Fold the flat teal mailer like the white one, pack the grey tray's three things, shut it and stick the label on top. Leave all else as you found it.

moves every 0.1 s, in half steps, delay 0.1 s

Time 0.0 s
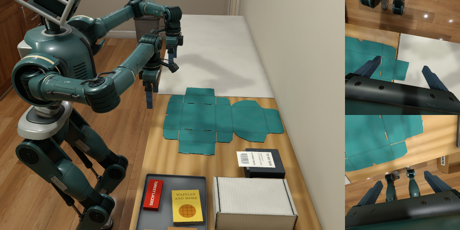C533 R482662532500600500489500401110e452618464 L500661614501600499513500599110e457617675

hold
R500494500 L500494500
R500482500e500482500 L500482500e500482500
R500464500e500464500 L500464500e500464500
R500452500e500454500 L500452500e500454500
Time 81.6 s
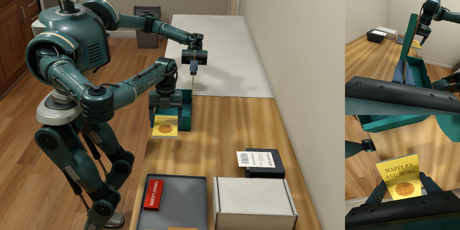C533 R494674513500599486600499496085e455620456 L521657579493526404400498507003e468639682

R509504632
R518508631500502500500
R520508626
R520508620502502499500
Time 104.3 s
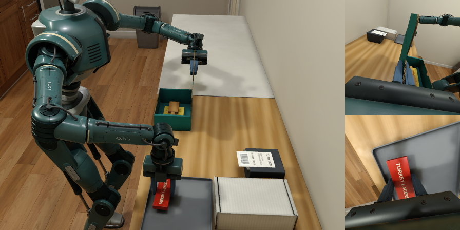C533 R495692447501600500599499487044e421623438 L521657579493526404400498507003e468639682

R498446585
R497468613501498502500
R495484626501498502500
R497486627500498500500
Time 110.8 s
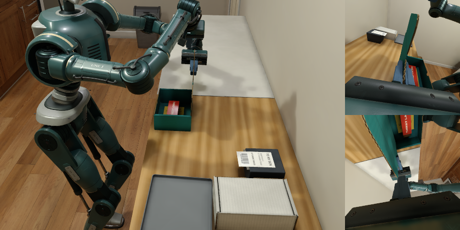C533 R518624571504582557400500506000e475614487 L521657579493526404400498507003e468639682

R516568499
R475546502
R454514502
R447504505
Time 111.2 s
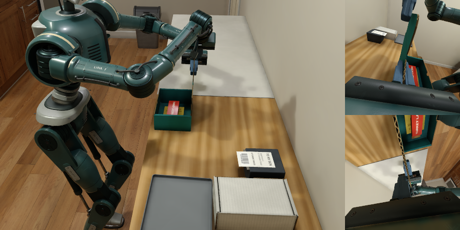C533 R524635571504582557400500507000e476620488 L521657579493526404400498507003e468639682

R447510505
R453522503e487514473
R457536504
R465550503
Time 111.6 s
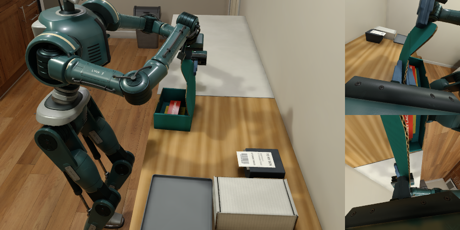C533 R514636571505582558400501507000e473623482 L520657579492526404400499508006e468639682

R477558499 L507498502501496502490
R491552497
R499542496
R502534499 L503500501499498504500
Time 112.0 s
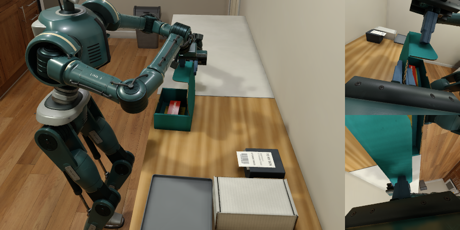C533 R509646572505581558400501507000e471629479 L521657579493526404400500507003e468639682

R502528499
R502520499
R500514500
R500510500
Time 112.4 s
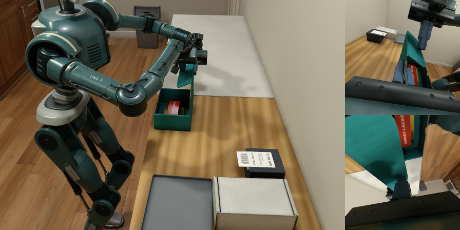C533 R510650572505581558400501507000e471631479 L521657579493526404400499507002e469639682

hold
hold
R498494501
R496476501
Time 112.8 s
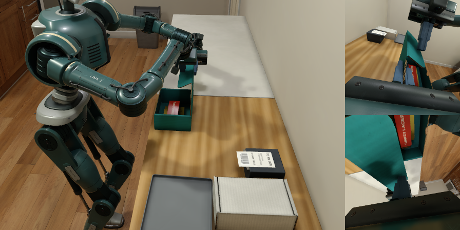C533 R510650572505582558400501507000e471631479 L521657579493526404400499507002e468639682

R502456499
R513442494500500500512
R522434465
R527440434504500501500
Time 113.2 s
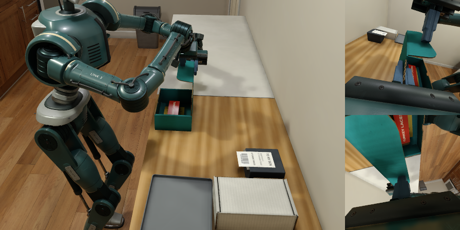C533 R510642571504582557400500507000e472626480 L522657579494526404400498506002e468639682

R534468405515500499500
R540498390525500498500
R542518383531500498500e447544433
R540524386533500498500
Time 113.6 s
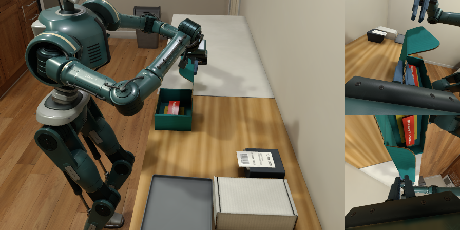C533 R517634553504576565400500507012e466627471 L521657579493526404400499506002e468639682

R539536395537500498500
R533550409541500497500
R522570444546500498500
R510582480547502497500
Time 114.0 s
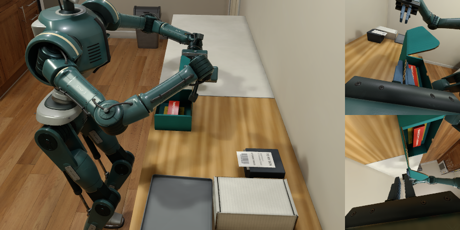C533 R526643529505552585400499507012e454642461 L521657579493526404400498506002e468639682

R503578501541502497500
R501558504529500499500
R501530502516500499500
R499512503
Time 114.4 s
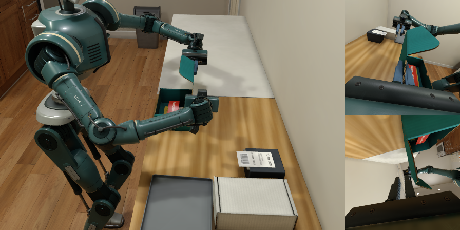C533 R527657529506527596400498507012e449654465 L521657579493526404400498506002e468639682

hold
R500500500
R499500498
R491500499498498501500
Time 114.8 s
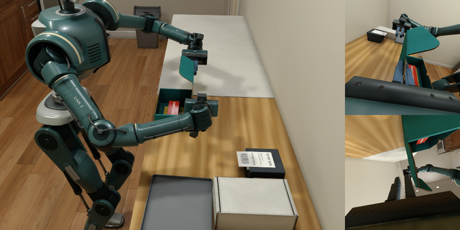C533 R527658529506526596400499507012e449654465 L521657579493526404400498506002e468639682

R480500498498496501506
R474500498
R473500501500498500516
R475500506
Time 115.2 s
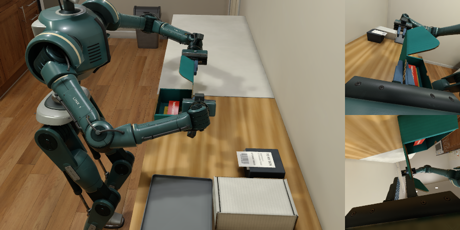C533 R523658528505527596400499505018e447655463 L521657579493526404400498506002e468639682

R477500514500500500514
R480500523
R483500531500498500513
R487500538e500502500
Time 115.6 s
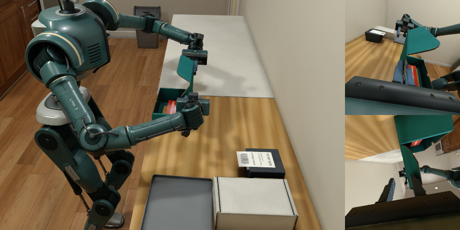C533 R519658530505527596400499506040e443656461 L521657579491526404400498509002e469639681

R490500541
R490500541
R490500539500500500491
R493500536
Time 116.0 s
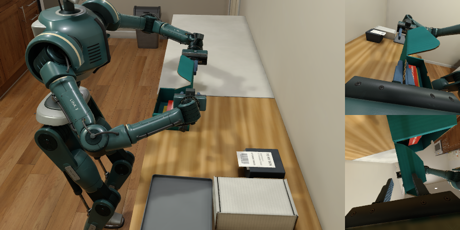C533 R516658539504527596400499505049e443657462 L521657579492526404400498508002e469639681

R501500535500500500485
R506500532
R511500526500500500486
R511502522
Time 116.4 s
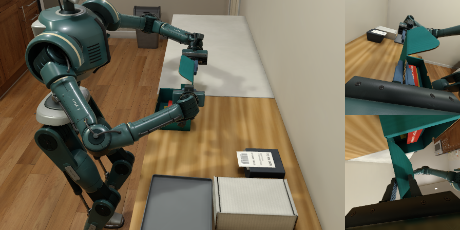C533 R516658544504527596400499504030e445658464 L521657579493526404400498507002e468639682

R510502518500500500490
R510502511
R509500508500500500494
R506500504500500500494
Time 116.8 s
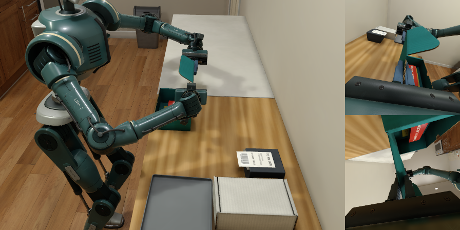C533 R518658548504527596400499505012e447658466 L521657579493526404400498507002e468639682

hold
hold
hold
hold
L496498501500498500518
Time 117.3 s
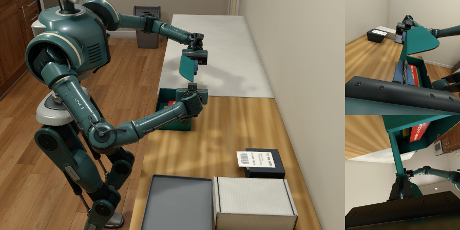C533 R518658548504527596400499504007e448658466 L521657579493526404400498507002e468639682

L494496508
L498486526499498498500
L502474546
L505464566
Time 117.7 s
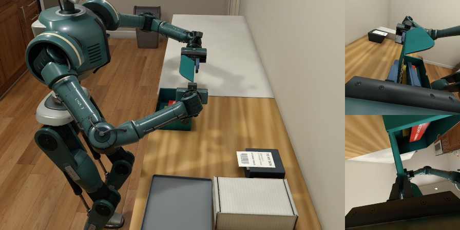C533 R518658548504527596400499504007e448658467 L521655583495526404400499505020e467638684

L508458575498500501492
L525458570
L542470551
L547504514
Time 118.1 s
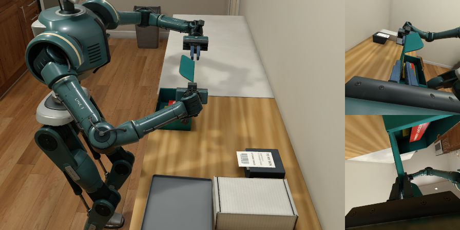C533 R518658548504527596400499504007e448658467 L525647598495525403400499505012e462633689

L541540482
L520556466
L502556468
L485536486
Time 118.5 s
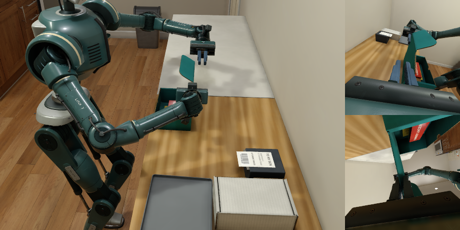C533 R518658548504527596400499504007e448658467 L531654594494525403400498505012e468637683

L473512502502500499505
L470500510
L470500504500500500512
L473500496e486488515
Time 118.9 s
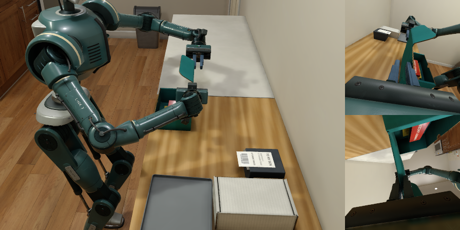C533 R518658548503527596400499504007e448658467 L526657594495526403400499505026e464638686

L473500490500502500515e490492509
L477500480e495498504
L479500473500502500513
L482500466
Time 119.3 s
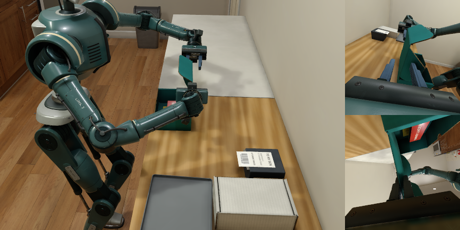C533 R518658548502527596400499502007e448658467 L522657592495526404400499505044e462637687

L481500462
L481500462
L481500462500502500491
L488500464
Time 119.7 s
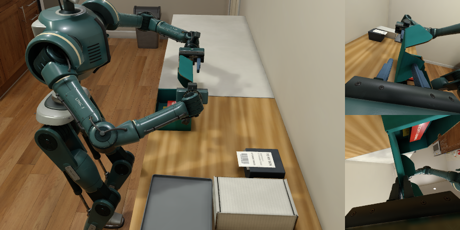C533 R518658548502527596400499503007e448658467 L518657584495526404400499505043e464638686

L497500465500500500486
L504500467
R501500504500504500500 L505500471500500500486
R501500504 L507500477
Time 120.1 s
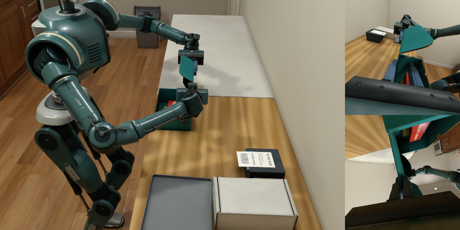C533 R518658548503527596400499504007e448658467 L518657579495526404400499505026e466639684

L505500482500500500490
L506500485500500500500
L505500490500500500494
L504500492500500500494
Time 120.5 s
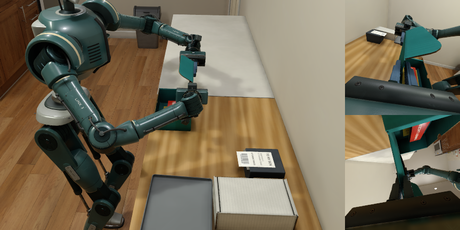C533 R518658548503527596400499503007e448658467 L520657576495526404400499505009e468640681

hold
L501500496
hold
hold
R489500506499502485500 L487502498500498487500
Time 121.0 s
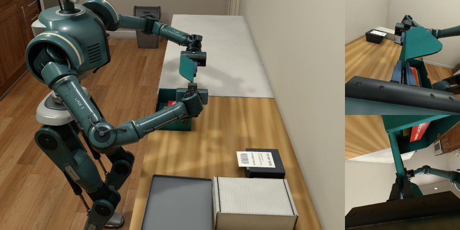C533 R518658548503527596400499504007e448658467 L520657576494526404400499506008e469640681

R475502508499502471500 L473502502499498471500
R463506508497502459500 L461506502497498459500
R458510507497502453500 L458510501497498453500
R458516505497502446500 L456516500497498446500
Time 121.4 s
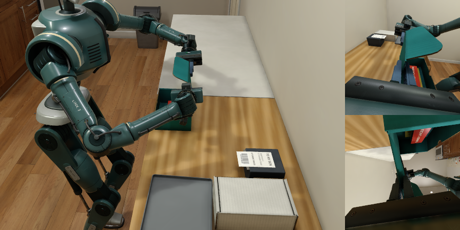C533 R514658548508526596401517503007e443660464 L515658576499526403402517506007e464640684

R456520506496502444500 L456522500496500444500
R458526505496502444500 L456526500496500444500e458512520
R462528506498500448500 L462528500498500448500
R470526506498500454500 L468528498498500454500
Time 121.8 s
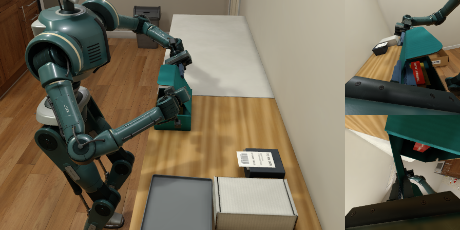C533 R504663549519522596419558503007e428667461 L506662577510521403419558505007e454643690

R476524504499500465523 L474524498497500465522
R486514502501500485500 L485514499498500486500
R496504501502500506532 L498502501500500506528
R504494494503502522500 L507494508501500521500
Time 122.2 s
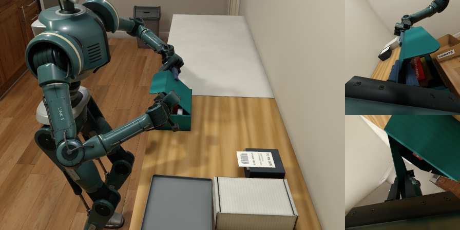C533 R500666549523519596432573502018e422670461 L501666577514518403432573503021e449646691

R508492485502502531500 L511492515501498529500
R509490476500500534500 L511490522502498533500
R511486469502500533500 L514486529502500533500
R510484461502500531500 L515484539502500531500
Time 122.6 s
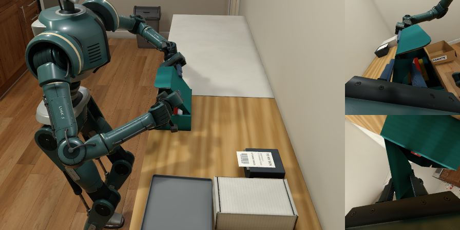C533 R501665546520522596419559503040e425667459 L503664579511521403419559504040e451642692

R509482451501500527500 L516482548501500529500
R506476435501500523500 L512478563499500523500
R504478429501500516460 L509470571503498516520
R515496451499502515500 L504454551523490505500
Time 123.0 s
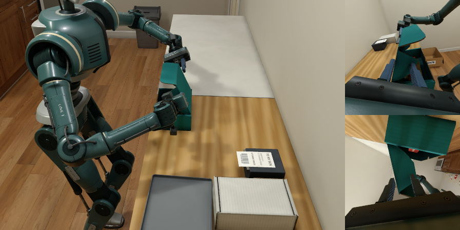C533 R503661536515525596409541503040e427661455 L506660590506523403409541505040e449636695

R529520480497502518500 L501438521541482497500
R539534496496500520500 L500430506548476493500
R541540497494500521500 L500428506550474492500
R543540496494502521500 L499428504551474494500
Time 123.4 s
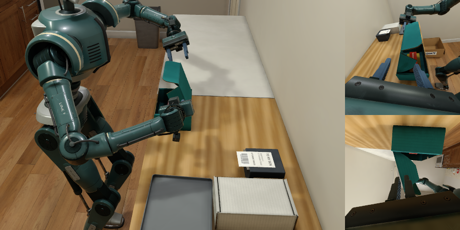C533 R509663529512528595404528504007e431659456 L506648597516546413408540504060e445623699

R551548496493504523500 L500434481556472492500
R558556498492502528500 L501440453560470491500e649488415
R557560513492502528500 L504458421554470491500e671464379
R547560533493502523500e555496545 L501484394544474492500e657440350
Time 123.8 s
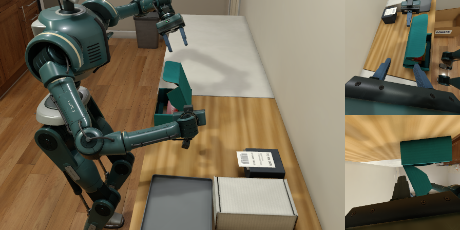C533 R519673529507534594401511504000e441659462 L506634593534574442410544504060e463621690

R529552549496502514500 L496500379538480494500e629434323
R516542560497502505500 L494504373538482494500e601436307
R505536559 L493504376535482493500e564430311
R502530552 L492502385532484494500e526414329
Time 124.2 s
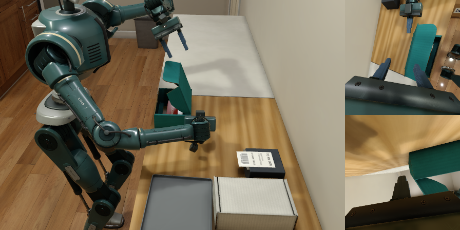C533 R526684538504538592400500504000e450660471 L506633569545585473412547503060e491608654

R502522544 L492500406526488496500e499414363
R501516535 L496502430520492498500e489442396
R501510521 L497502459510496499500
hold
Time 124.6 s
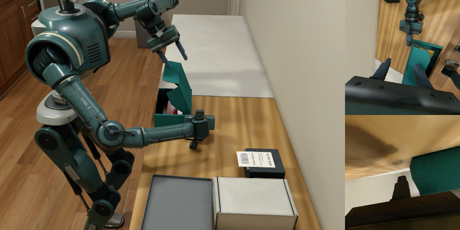C533 R526690548504538592400500504000e452663477 L504633547550587497414550504060e493592622

hold
L500500500
hold
R490498503 L498514501500498500500
